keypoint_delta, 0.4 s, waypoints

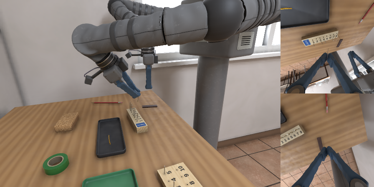R 32 229 756, 0 100 6, -1 -6 100, 0. L -27 199 571, 48 79 38, -7 -40 91, 1. Camera 1128, -2 33 94, 100 5 0

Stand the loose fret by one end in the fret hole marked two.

R500501500499500500499500500 L464533501528503450536485458
